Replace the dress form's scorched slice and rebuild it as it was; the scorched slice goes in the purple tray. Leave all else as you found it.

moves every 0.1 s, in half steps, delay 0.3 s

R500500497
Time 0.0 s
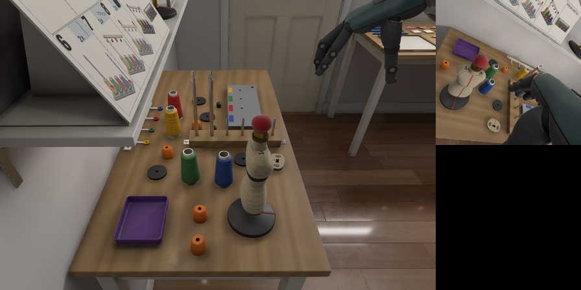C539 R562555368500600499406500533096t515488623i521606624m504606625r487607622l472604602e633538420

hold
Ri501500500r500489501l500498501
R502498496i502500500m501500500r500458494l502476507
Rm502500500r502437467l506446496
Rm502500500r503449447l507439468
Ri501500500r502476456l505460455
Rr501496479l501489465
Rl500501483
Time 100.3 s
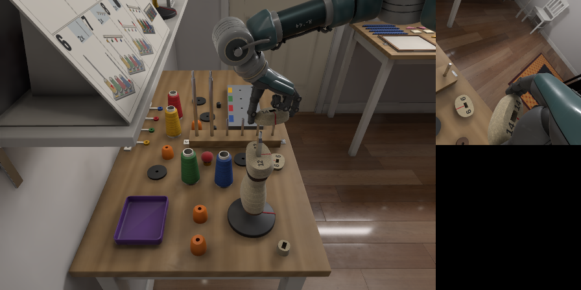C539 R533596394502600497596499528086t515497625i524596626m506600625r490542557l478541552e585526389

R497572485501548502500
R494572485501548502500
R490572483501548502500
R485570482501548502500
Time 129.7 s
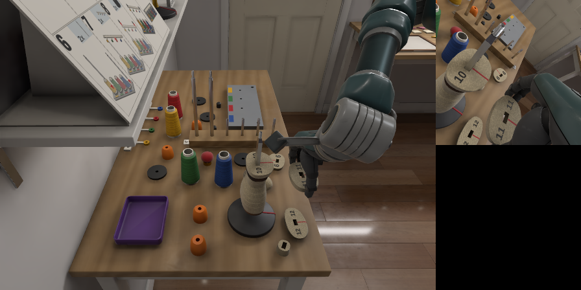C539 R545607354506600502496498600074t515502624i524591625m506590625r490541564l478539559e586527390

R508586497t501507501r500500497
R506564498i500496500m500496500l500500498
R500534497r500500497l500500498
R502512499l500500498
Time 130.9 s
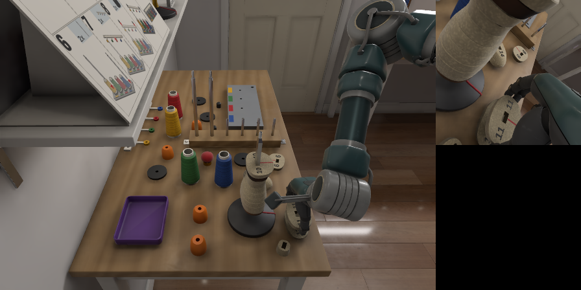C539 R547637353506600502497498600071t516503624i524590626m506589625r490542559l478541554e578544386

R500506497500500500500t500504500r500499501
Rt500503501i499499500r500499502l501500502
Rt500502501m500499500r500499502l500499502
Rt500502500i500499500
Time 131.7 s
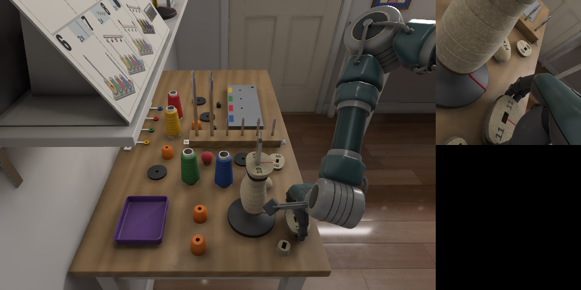C539 R548642353506600501498499600073t516502624i524590625m506590625r490541561l478540556e578548385

Rt500498500i500503500m500503500
Rt500495500i500506500m500506500r500500501l500500501
Rt500494500i500506500m500507500r500500502l501499502
Rt499496500i499504500r500498503l501499504
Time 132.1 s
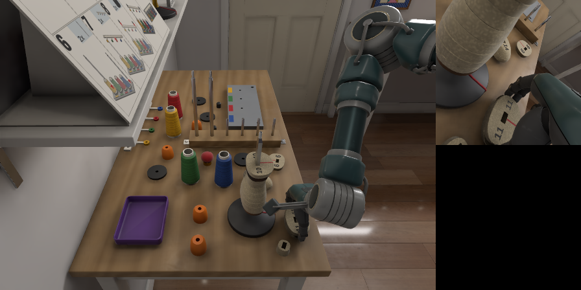C539 R548642353506600501498499600075t516501624i524591625m506591625r490541560l478540554e578548385

Rr500498503l501499504
Rr500499503l500500502
Rl500500502
R502496499
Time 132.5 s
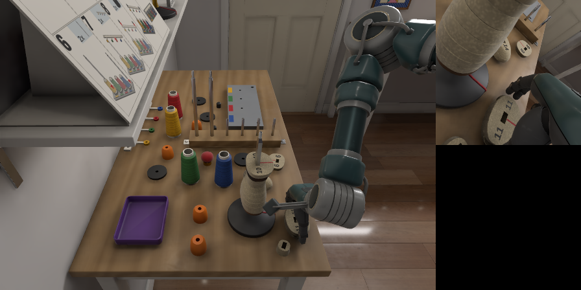C539 R548642353506600501498499600088t515495624i524598625m506598625r490540562l479539557e578548385

R502476499r500501501
R500452497r500501501
R496424498
R493408500r500500501
R486400500
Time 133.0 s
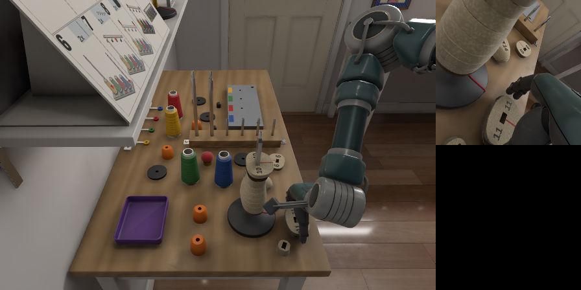C539 R548641353506600501498499600088t515495624i523598625m506599625r490540565l479539560e578547386

R480400502
R473400504
R469402505
R465404505e510458503
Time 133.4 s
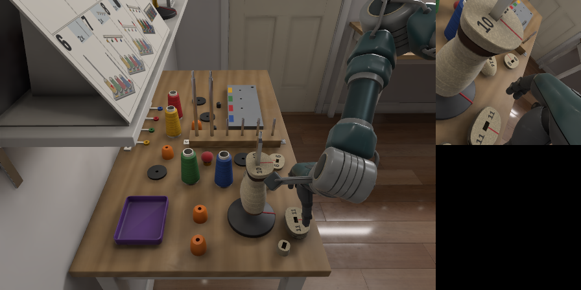C539 R546623354506600501498499600088t515495624i523598625m506599625r490540566l479539560e583540389

R462406505500498500500e503460498
R457406506e499462496
R454410508e494456492
R446414511501498502500e489450488
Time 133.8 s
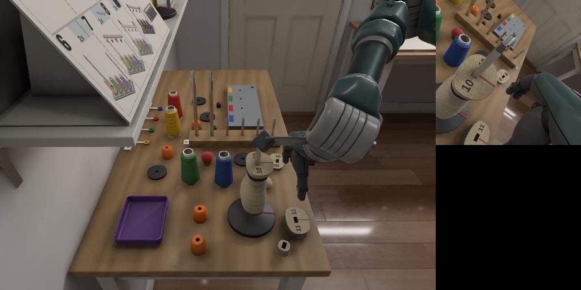C539 R540603355506600501498499600088t515495624i523598625m506599625r490540566l479539560e586532390

R445420512e487448485
R451436510e486452483
R461454508500498500500e492464489
R480476502
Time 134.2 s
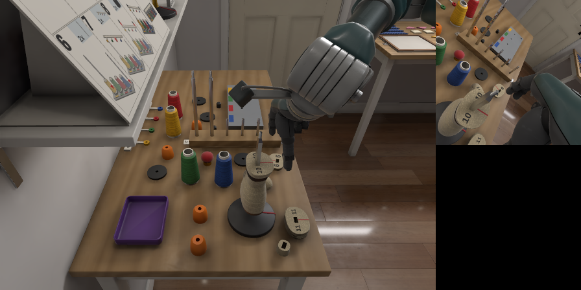C539 R530585357506600501496499600088t515495624i523598625m506599625r490540566l479539560e585522389

hold
R500500497501500502500
hold
hold
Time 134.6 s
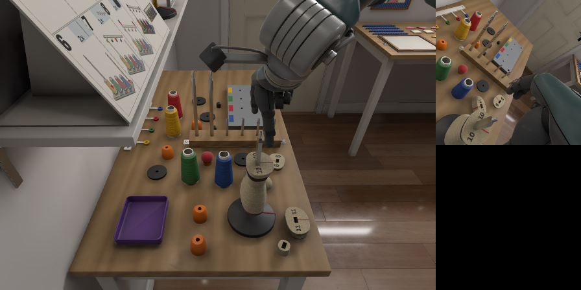C539 R522575359506600501495499600088t515495624i523598625m506599625r490540566l479539560e583515386

R503518498
R503536498
R503552498
R502558496
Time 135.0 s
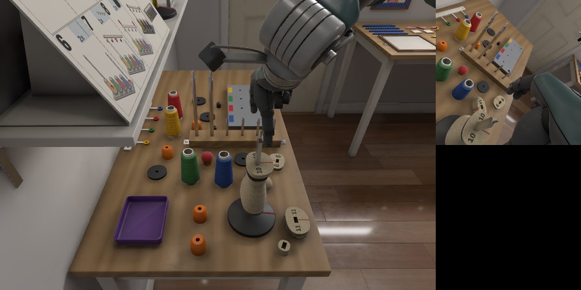C539 R522575359505600501495499600088t515495624i523598625m506599625r490540566l479539560e583515386

R502562496
R503562498
R503558498
R503550498
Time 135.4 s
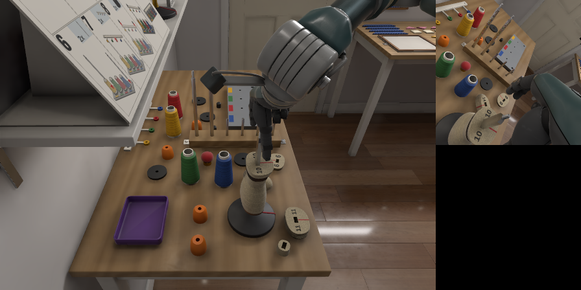C539 R522584359505600501495499600088t515495624i523598625m506599625r490540566l479539560e581518386

R502538496
R502528496e493506497
R503516498
hold
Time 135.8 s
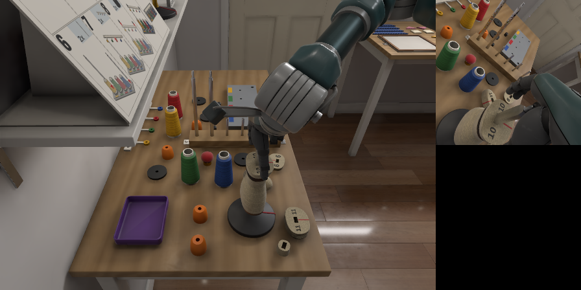C539 R522597359505600501495499600088t515495624i523598625m506599625r490540566l479539560e578523386

hold
hold
Rt500504500i500497500m500497500
Rt500510500i500492500m500492500
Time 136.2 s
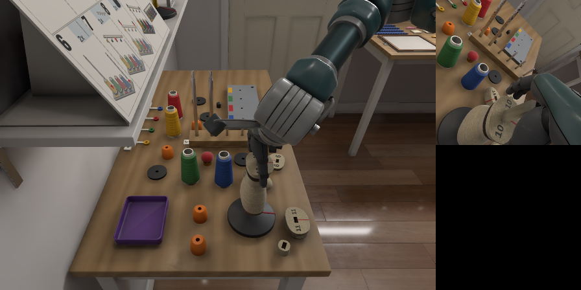C539 R522601359505600501495499600088t515495624i523598625m506599625r490540566l479539560e577524385

R500500497t500504500i500499500m500499500
Rt500507501i500497500m500497500r500500498l500500499
Rt500503500i500498500m500498500r500501500l501500500
Rt500505500i500496500m500495500r500500501
Ri500495500m500495500r500500501
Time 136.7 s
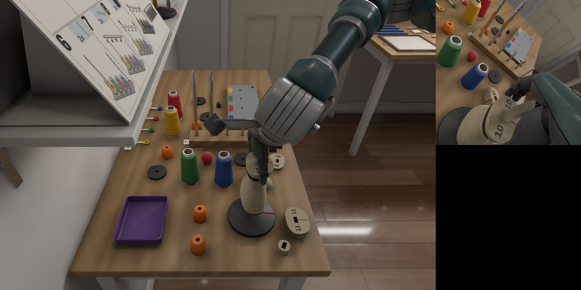C539 R522601359505600501495499600076t515502624i523593625m506593625r490540566l479539560e577524385

Rt500501500i500499500m500499500
Rt500505500i500498500m500499500r500500498l500500499
Rt500506500m500499500r500500497l500500497
Rt500507500i500496500m500497500r500500497
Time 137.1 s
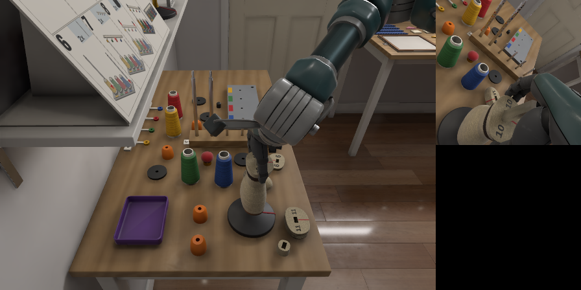C539 R522601359505600501495499600069t515506624i523591625m506590625r490540566l479539560e577524385

Rm500496500r500500497l500500497
Rt501507500i500495500r500500497l500500497
Rr500500497
Rl500501498
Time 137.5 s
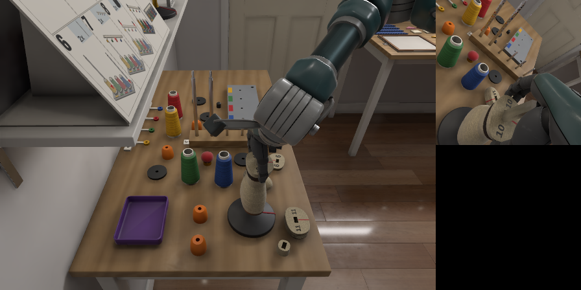C539 R522601359505600501495499600067t515507624i524590625m506589625r490540563l479539557e577524385

R500496497r500501498
R500490497
R502482496
R503478498t500506500i499497500r499501499l500501499
R502476499
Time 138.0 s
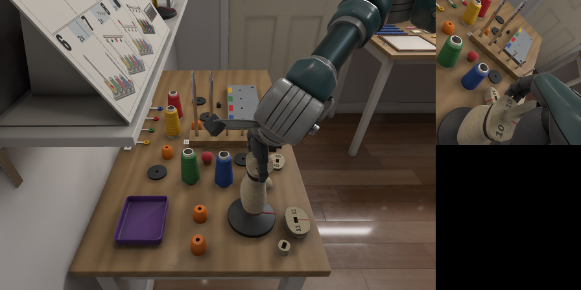C539 R522601359505600501495499600067t515507624i524589625m506589625r490540560l479540554e577524385

R500476497r500501500
R500476497m500498499l501500500
R502478496
R503478498m500498500l500500501
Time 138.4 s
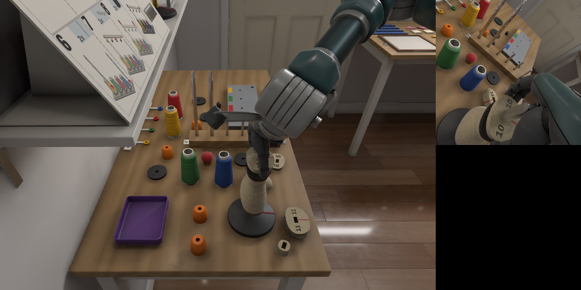C539 R522597359505600501495499600067t515507624i523589625m506589625r490541558l478541553e578523386

R502476499t500505500
R500476497r500500501
R500478497
R500478497
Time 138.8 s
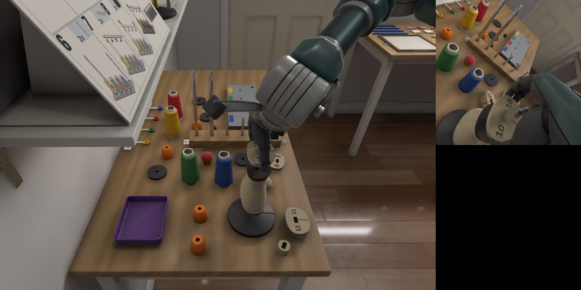C539 R522593359505600501495499600067t515507624i523590625m506589625r490542559l479541553e579521386

R502476499
R503476498
R502478496
R500478497
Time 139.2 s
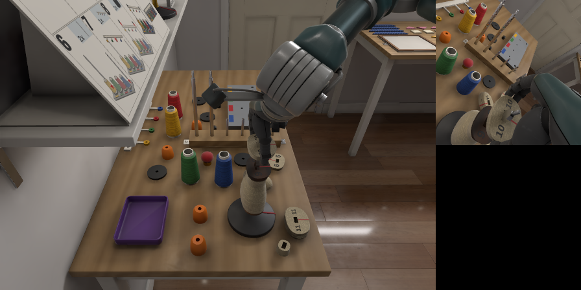C539 R522588359505600501495499600067t515507624i523590625m506589625r490542560l478541554e580520386

R500476497
R502476499500502500500
R502478496
R500478497
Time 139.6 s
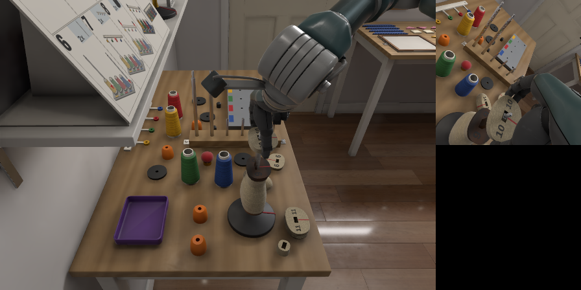C539 R522584359505600501495499600067t515507624i523590625m506589625r490542560l478541554e581518386

R500478497
R503476498
R505472497
R509470496e510486500
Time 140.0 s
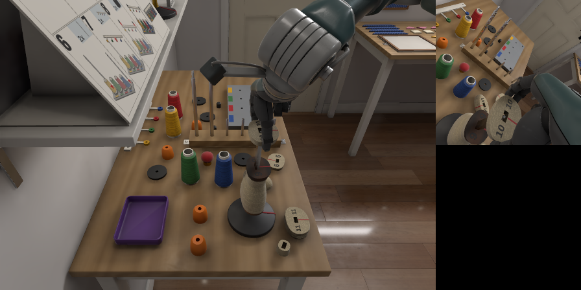C539 R522579359505600501496499600067t515507624i523590625m506589625r490542560l478541554e582517386

R535480490500502500500e520484503
R563500482500504500500e530488508
R578534479500506500500e532504514
R575566479e522524514
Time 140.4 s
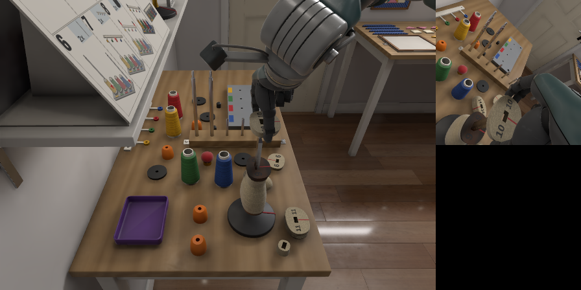C539 R523574359505600501496499600067t515507624i523590625m506589625r490542560l478541554e583515386

R563590482499504498500e508536511
R551600486499504498500e500544510
R541604488e493550507
R536606489500502500500
